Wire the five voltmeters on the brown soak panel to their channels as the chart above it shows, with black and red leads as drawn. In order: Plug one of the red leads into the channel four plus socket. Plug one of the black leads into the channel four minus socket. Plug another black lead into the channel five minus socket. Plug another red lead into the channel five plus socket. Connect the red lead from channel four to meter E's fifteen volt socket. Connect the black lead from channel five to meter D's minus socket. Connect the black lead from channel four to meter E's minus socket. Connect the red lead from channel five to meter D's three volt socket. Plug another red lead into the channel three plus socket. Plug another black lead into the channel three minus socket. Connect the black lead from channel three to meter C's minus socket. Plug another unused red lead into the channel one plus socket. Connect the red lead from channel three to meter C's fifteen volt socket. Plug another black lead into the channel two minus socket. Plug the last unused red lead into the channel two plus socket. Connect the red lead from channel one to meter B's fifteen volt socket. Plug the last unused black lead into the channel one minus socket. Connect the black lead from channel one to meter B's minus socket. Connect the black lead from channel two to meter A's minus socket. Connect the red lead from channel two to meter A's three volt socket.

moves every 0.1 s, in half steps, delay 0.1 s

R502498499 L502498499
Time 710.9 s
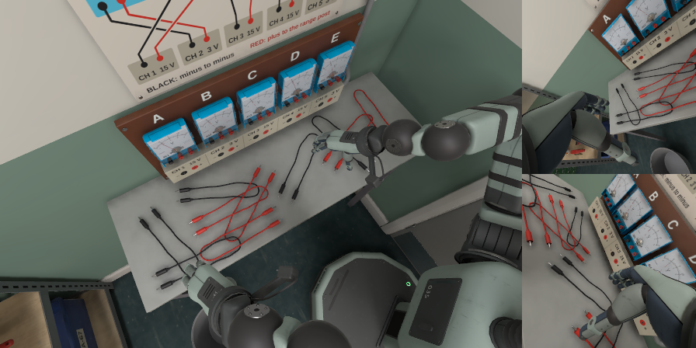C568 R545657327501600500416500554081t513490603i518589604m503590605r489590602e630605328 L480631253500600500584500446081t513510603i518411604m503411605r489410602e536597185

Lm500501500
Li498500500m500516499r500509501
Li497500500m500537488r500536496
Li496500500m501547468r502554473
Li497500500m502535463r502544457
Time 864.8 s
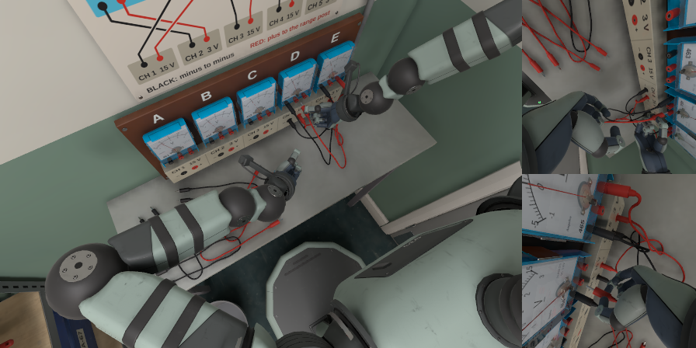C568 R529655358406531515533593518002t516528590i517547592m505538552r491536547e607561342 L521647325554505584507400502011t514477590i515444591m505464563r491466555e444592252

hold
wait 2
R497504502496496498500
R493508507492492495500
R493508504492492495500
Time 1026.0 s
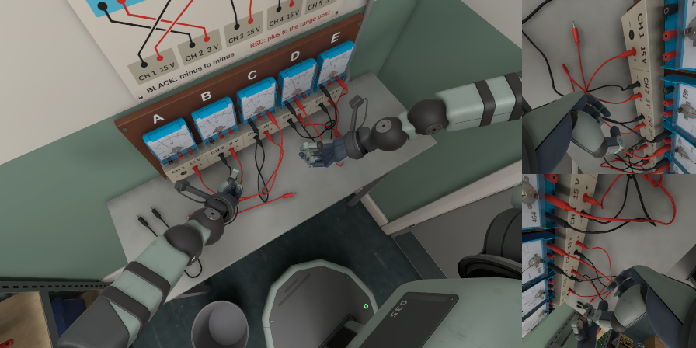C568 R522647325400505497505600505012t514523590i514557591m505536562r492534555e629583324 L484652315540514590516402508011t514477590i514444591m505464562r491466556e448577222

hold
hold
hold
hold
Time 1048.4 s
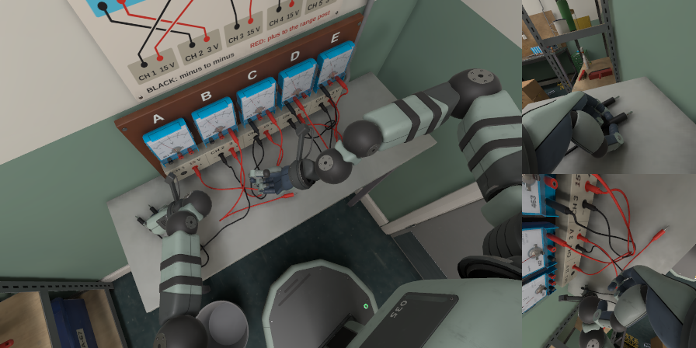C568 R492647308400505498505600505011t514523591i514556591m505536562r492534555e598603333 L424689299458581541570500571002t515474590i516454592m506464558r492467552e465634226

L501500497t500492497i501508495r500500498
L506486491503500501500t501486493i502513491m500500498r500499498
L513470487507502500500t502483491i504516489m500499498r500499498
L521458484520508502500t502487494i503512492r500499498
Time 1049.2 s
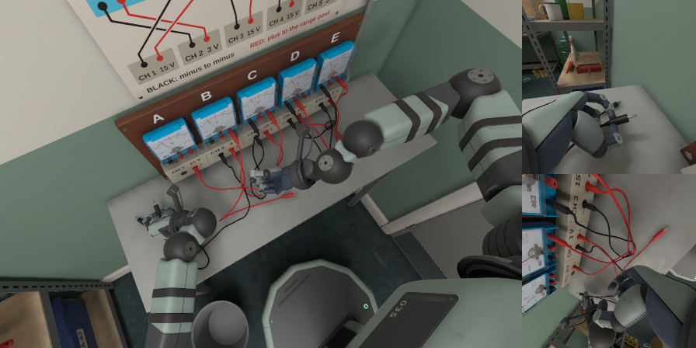C568 R492647308400505498505600505011t514523591i514556591m505536562r492534555e598603333 L430679297464567565577482561002t513473590i521455592m506462553r492465547e458636212

L527484502544524484500t503492496i497507496
L527488505540526477500t503491496i501508496
L528490506535526473500t502489495i502510494
L528490511529526467500t502488494i502511493
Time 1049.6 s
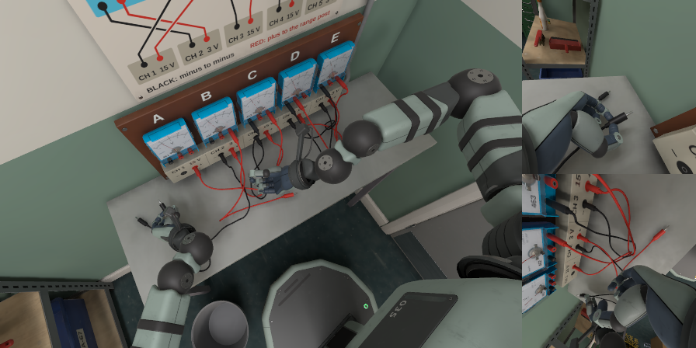C568 R492647308400505498505600505011t514523591i514556591m505536562r492534555e598603333 L436676298485547587582456537002t514473590i516454592m506462553r492464546e450630199

L527492513524526463500
L528492518518524458500
L527494521509522454500t502486493i502513491
L528496525501518452500t503484492i503514490
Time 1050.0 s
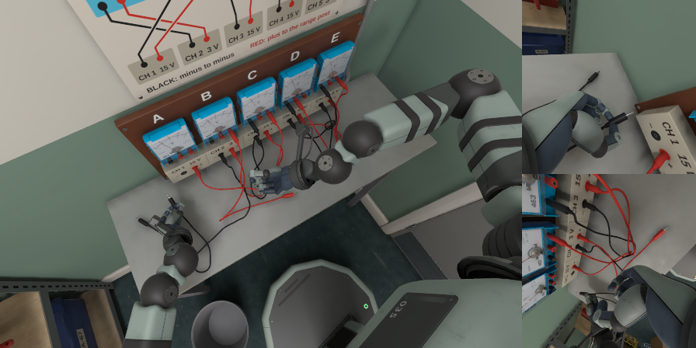C568 R492647308400505498505600505011t514523591i514556591m505536562r492534555e598603333 L443674302512532594570430515002t514473590i516454592m506462553r492464546e449629192

L530496529494516449500t503486493i502513492
R502498499 L530498536488510451500t503487493i503512492
L528500541483506454500t503486493i503513492
R502498499498498501500 L524502542485504469500t502488494i502511493
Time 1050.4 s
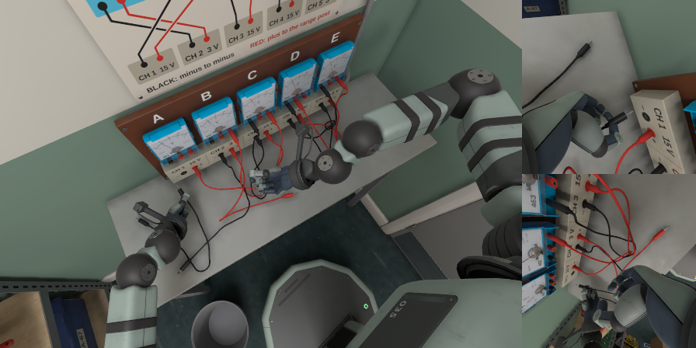C568 R492647308400505498505600505011t514523591i514556591m505536562r492534555e598603333 L449674309532529590543411514002t515473590i516454592m506462553r492464546e449627200

L517502534492502484500t502490495i502510494
R502498499500500500500 L509502518t501492497i501508496
hold
L501498497498500501500
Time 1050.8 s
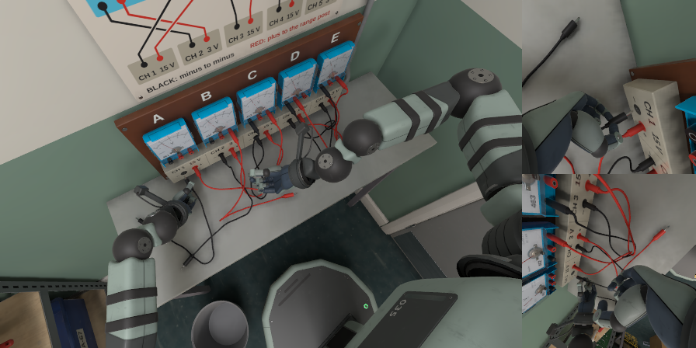C568 R492647308400505498505600505011t514523591i514556591m505536562r492534555e598603333 L452674315536530588532407518002t515473590i515454592m506462553r492464546e450625211

hold
hold
R502500499 L500502504
L500502507
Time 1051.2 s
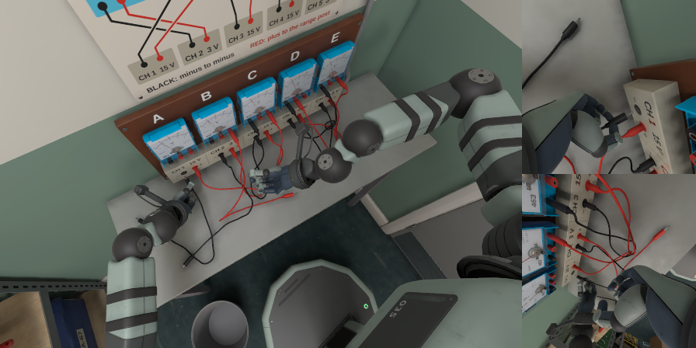C568 R492647308400505498505600505011t514523591i514556591m505536562r492534555e598603333 L452674315536531588533407519002t514473590i515454592m506462553r492464546e450624212

L502502506
L501500502
hold
hold
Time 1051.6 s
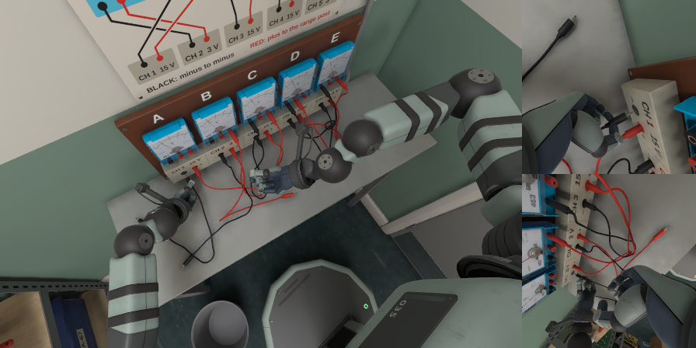C568 R492647308400505498505600505011t514523591i514556591m505536562r492534555e598603333 L452675317536531588533407519002t514473590i516454592m506462553r492464546e451624214

hold
hold
hold
L501498497
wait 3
L498498501
L494498506502500499500
L493496507504500495500
L494496506505500492500
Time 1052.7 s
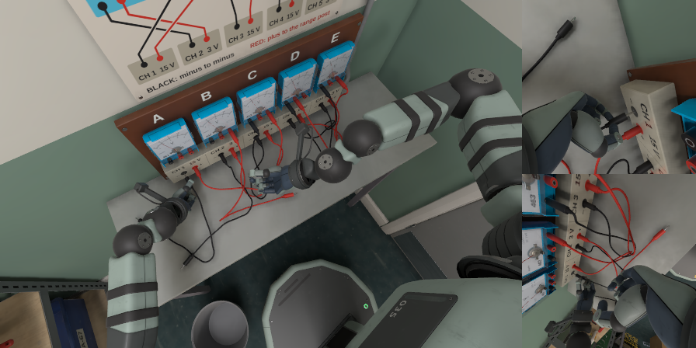C568 R492647308400505498505600505011t514523591i514556591m505536562r492534555e598603333 L451675317536530588532407518002t514473590i516454592m506462553r492464546e451624214

L496494505499500503500
L496494505494500513500t502491496i502509495
L496494505494500513500t502489495i502510493
Lt503488494i503512492
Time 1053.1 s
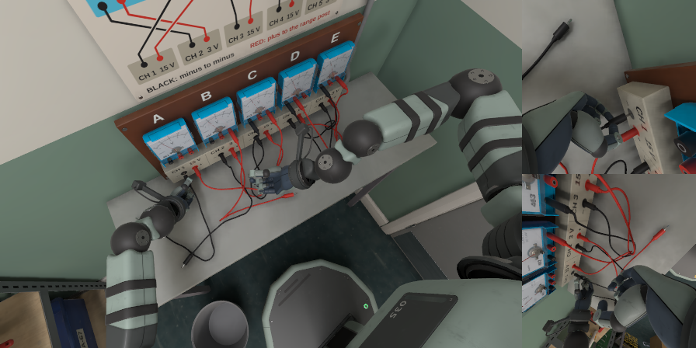C568 R492647308400505498505600505011t514523591i514556591m505536562r492534555e598603333 L450675318536531588534408519002t514473590i516454592m506462553r492464546e451623216

Lt503486493i502514490
Lt503485492i503515489
Lt504483491i504516488
hold
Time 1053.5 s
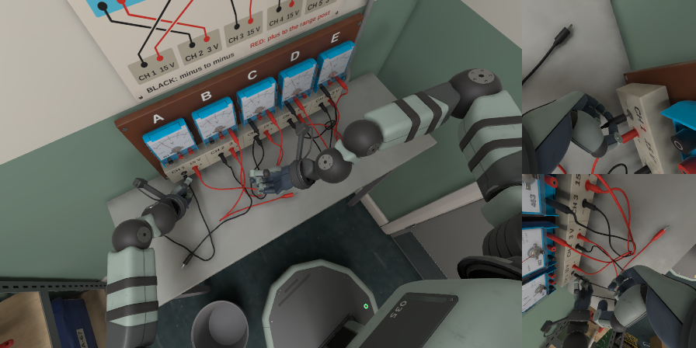C568 R492647308400505498505600505011t514523591i514556591m505536562r492534555e598603333 L450675318535533587536409520002t514473590i516454592m506462553r492464546e451623216

hold
L498496508497500507500
L495494515495500510500
L493494516502500499500
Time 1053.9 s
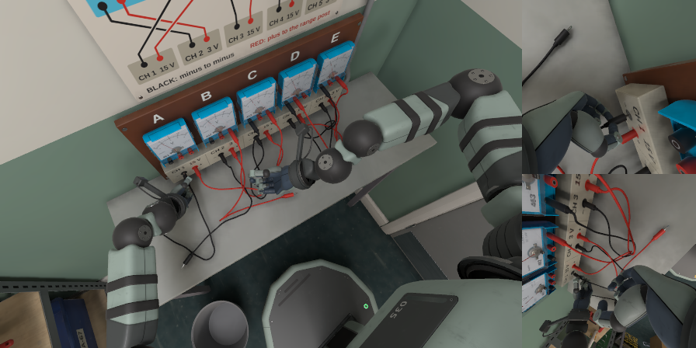C568 R492647308400505498505600505011t514523591i514556591m505536562r492534555e598603333 L450675319535536587538410522002t514472590i516454592m506462553r492464546e451622217

L491492515511498484500
L487492517514498477500
L487490520513500480500
L488490519505500497500
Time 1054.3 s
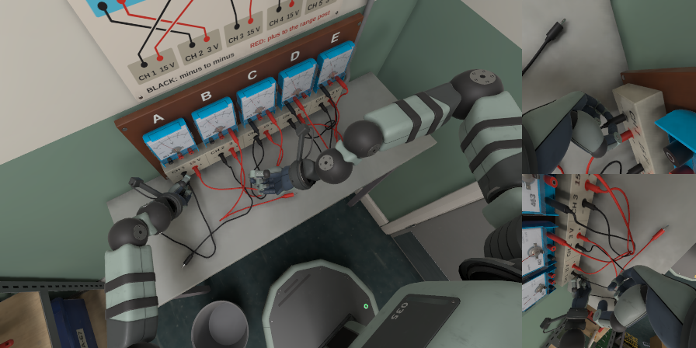C568 R492646307400505498505600505011t514523591i514556591m505536562r492534555e598603333 L449674321538527588528406517002t513472590i516454592m506462553r492464546e452622219

L490488518496498512500t504484491
L490488518497498514500
hold
hold
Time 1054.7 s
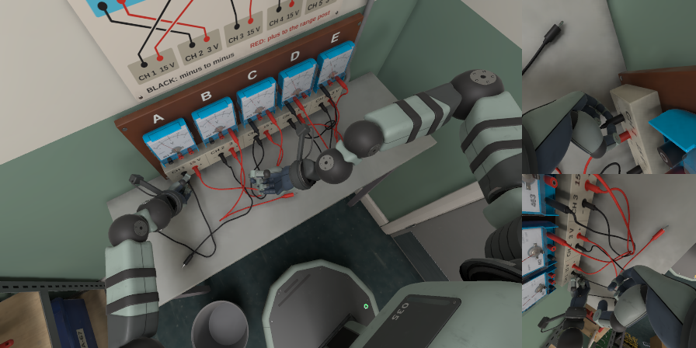C568 R492646307400505498505600505011t514523591i514556591m505536562r492534555e598603333 L448674321537531588532407519001t512472589i515453592m506462553r492464546e453621220

hold
R508500505 L494492506t504488495i503514492
R515500509 L499496498t501496499i501505498
R525500513 L502498496t500501500i500500499
R533498515 L503498493i500499500
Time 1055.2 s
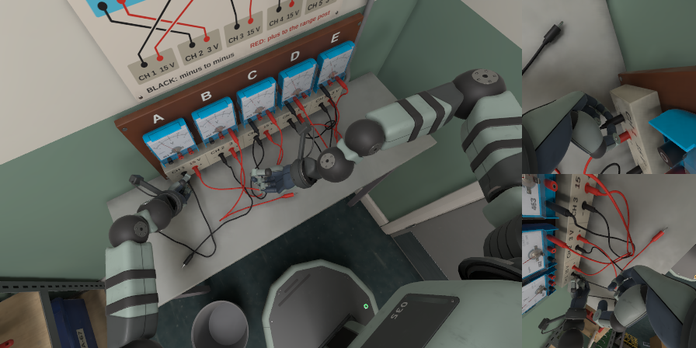C568 R493647309400505498505600505011t514523591i514556591m505536562r492534555e600603333 L448674321537530588532407518002t511472589i515453592m506462553r492464546e452622219

R537498517 L502498492t500501500i500499500
R537498517 L501496487i500499500
R536500515 L499494479t500503499i500497499
R536498515 L495490470t500502499i500498499
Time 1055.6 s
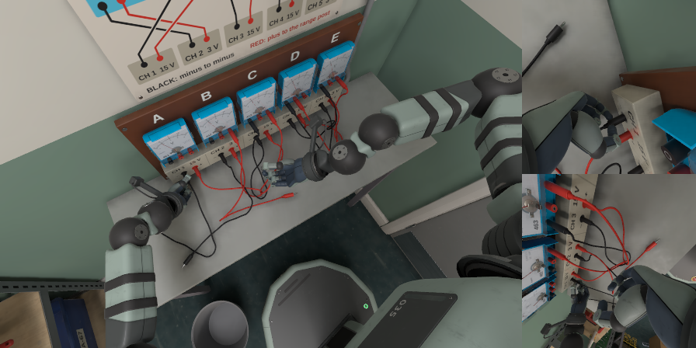C568 R500647313400505498505600505011t514523591i514556591m505536562r492534555e609601332 L448674320536530588533407518004t511474590i515451592m506462553r492464546e451622217

R535498518 L491488456t501505501i499494500m500501504r500501503e488504463
R535498518 L490484443499500503500t502504501i499494500m500500505r500501504e486506447
R534500516 L489488434504500514500t502502501m500500505r500501504
R533498515 L489490434508502528500t502499501m500500505r500501505
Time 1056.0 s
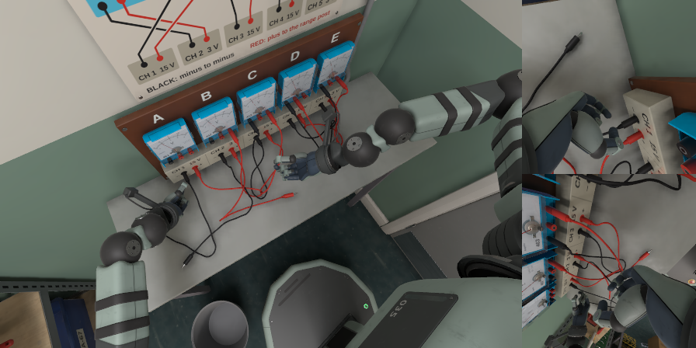C568 R507647317400505498505600505011t514523591i514556591m505536562r492534555e618600329 L447672312536530588533408518011t512478590i515446592m506463556r492465549e449623209

R529498512 L490494443512500542500m500500504r500501504
R521498511 L489496457511498552500m500500504r500501504
R510500505 L489500467509494556500
L485500472506490558500
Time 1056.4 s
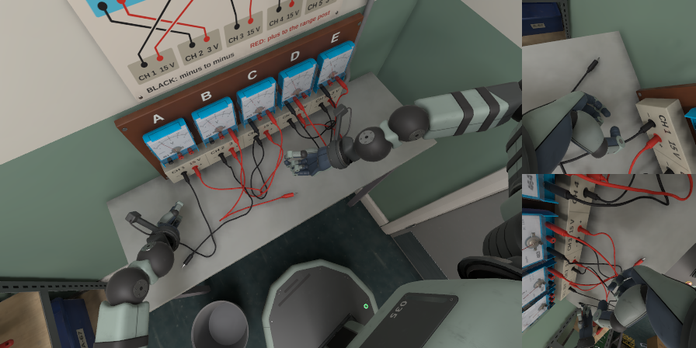C568 R513647319400505498505600505011t514523591i514556591m505536562r492534555e625598327 L444671300527533591558419512012t514478591i514444592m506463561r492466554e446624192

L484502475499486555500
L484502475494482554500e508514495
L483502477487478551500
L484504479479472546500
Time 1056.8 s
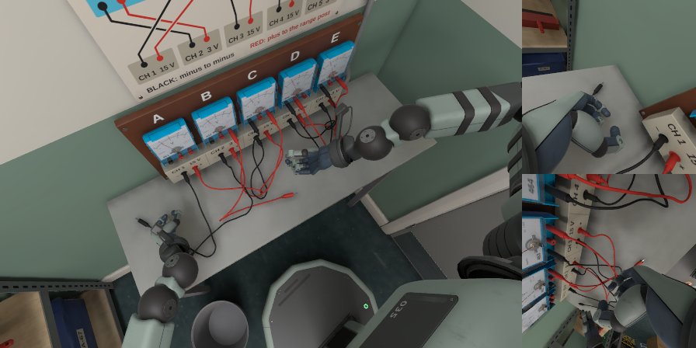C568 R513647320400505498505600505011t514523591i514556591m505536562r492534555e625598326 L439671295503540592584449519012t514477591i514443592m506463562r492466555e447626187

L481504481474468538500
L478506483468466532500
R502498499 L477504486464464522500
L476504489460462511500
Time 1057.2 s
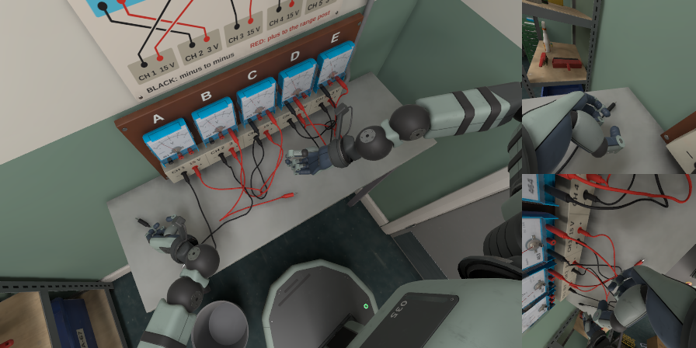C568 R513647320400505498505600505011t514523591i514556591m505536562r492534555e625598326 L434673290472553580587480544012t514477591i514443592m506463562r492466555e448626196

L474510488456464497500
L470514490456466487500
L471522492469474484500
L476524496480484487500
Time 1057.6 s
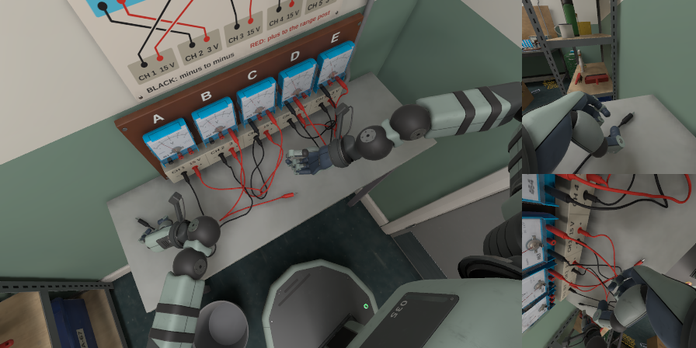C568 R514647320400505498505600505011t514523591i514556591m505536562r492534555e625598326 L428676287455573551573498568012t514477591i514443592m506463562r492466555e457637206

L485516498490492492500
hold
hold
hold
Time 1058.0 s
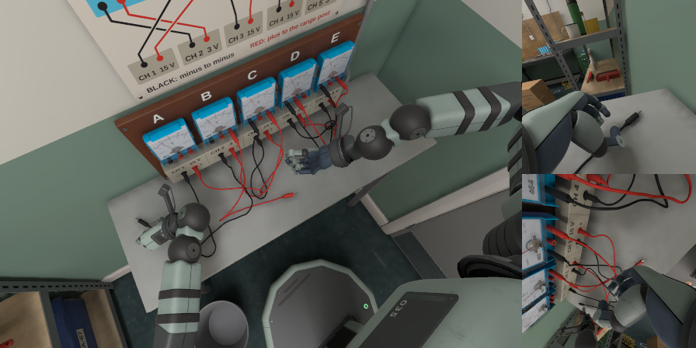C568 R514647320400505498505600505011t514523591i514556591m505536562r492534555e625598326 L425680287457581540568500574012t514477591i514443592m506463562r492466555e461639211

L474518514500494500500
L449538528500488500500
L456542523501490502500
L479532511
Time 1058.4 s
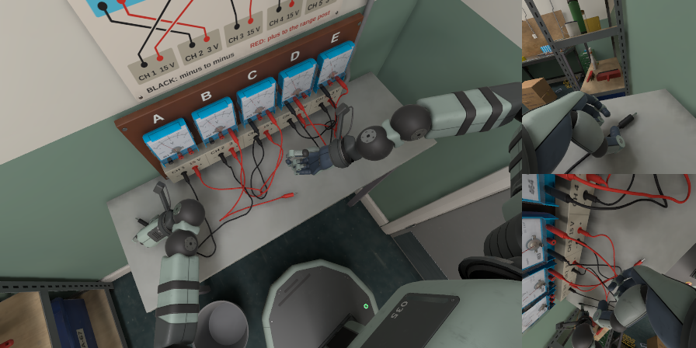C568 R514646320400505498505600505011t514523591i514556591m505536562r492534555e625598326 L420684290455581538564500577012t514477591i514443592m506463562r492466555e462638217

L494522502
L498514497502500499500
L501508497
hold
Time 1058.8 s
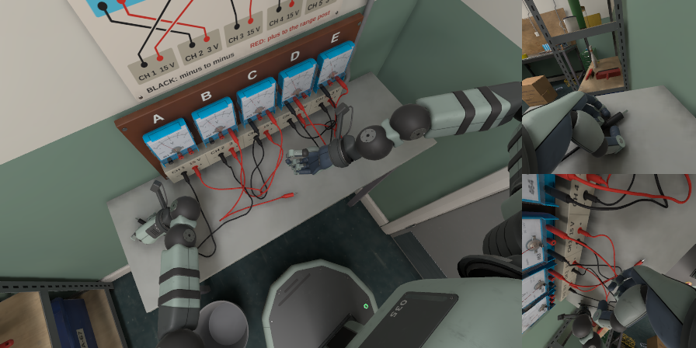C568 R514646320400505498505600505011t514523591i514556591m505536562r492534555e625598326 L417689292454580538563500578012t514477590i514443592m506463562r492466555e464637220

hold
L501504497
L501502497t500499500i500502500
Lt500496500i501505500
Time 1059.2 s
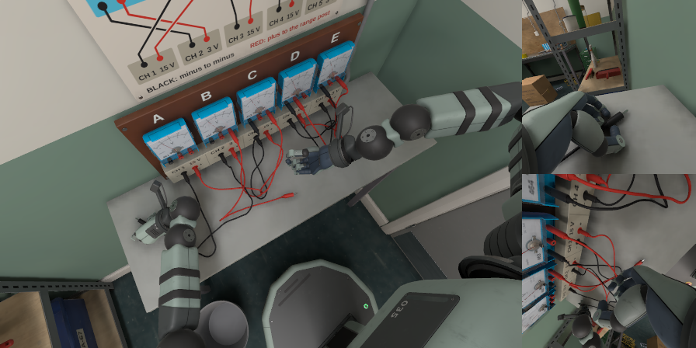C568 R514647320400505498505600505011t514523591i514556591m505536562r492534555e625598326 L417689292454581537563500578011t514477590i514443592m506463562r492466555e464637221

hold
Li501505500
Lt500498500i500505500
Lt500498500i500505500
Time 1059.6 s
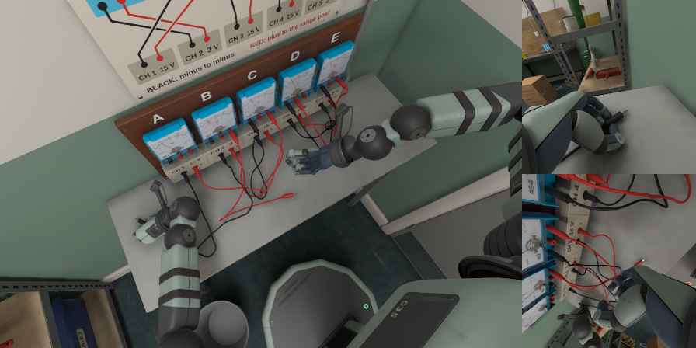C568 R514647320400505498505600505011t514523591i514556591m505536562r492534555e625598326 L417689292454581537563500578005t515473590i515449592m506463562r492466555e464637221

Lt500502500i500501500
Lt500499499i501503499m500500499
Lt500495498i501506497m500500497r500500498
Lt500493497i501507496
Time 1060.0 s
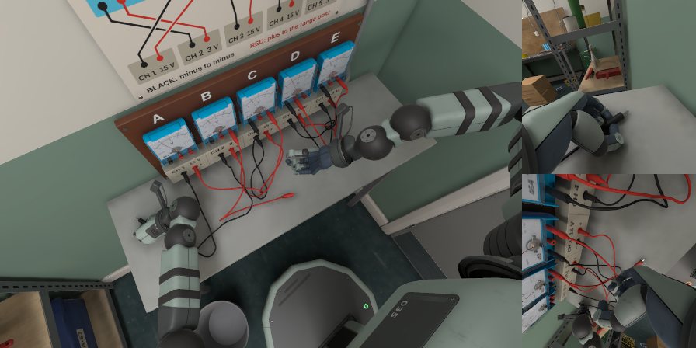C568 R514647320400505498505600505011t514523591i514556591m505536562r492534555e625598326 L417689292454581537563500578004t515474590i516452592m506463562r492466555e464637221

Lm500500497r500500497
Lt501493497i501506497m500500497
Lr500500498
Lt501494498m500500497r500500498
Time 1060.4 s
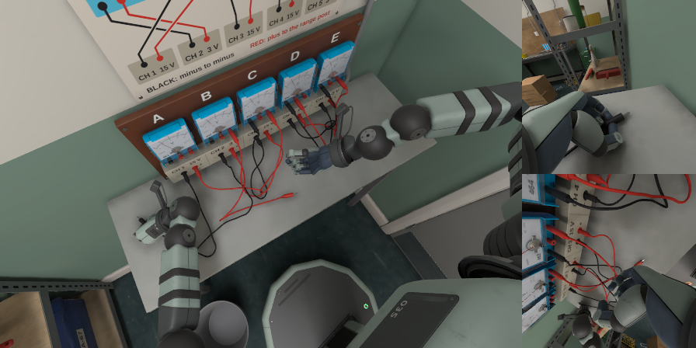C568 R514647320400505498505600505011t514523591i514556591m505536562r492534555e625598326 L417689292454581537563500578002t514472590i515453591m506463558r491466553e464637221

Lr500500498
L501498497t501492497i502508496m500500498r500500498
L507480493501500502500t502487494i503513493m500500498r500500498
L515456490507502503500t502485492i503514491r500499498
L528438492520510506500t502490495i501510494m500499498r500499498
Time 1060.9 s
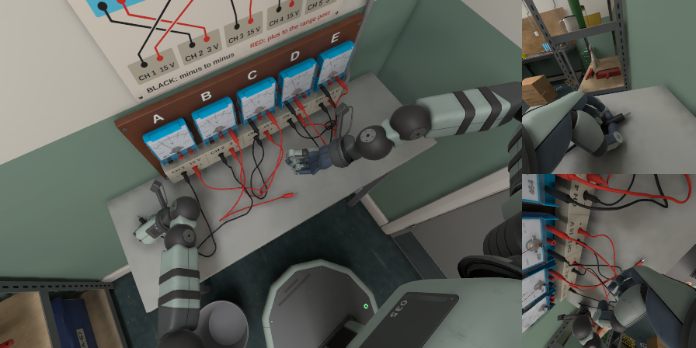C568 R514647320400505498505600504011t514523591i514556591m505536562r492534555e625598326 L417688291454580538563500578002t514472590i516453592m506463555r491466550e463637220

L537434495535516511500t502492496i502508495r500499498
L542442499545522512500t502490495i501510494
L543454504550526509500t502488494i499511493r500499499
L540464508550528504500t503486493i501513491
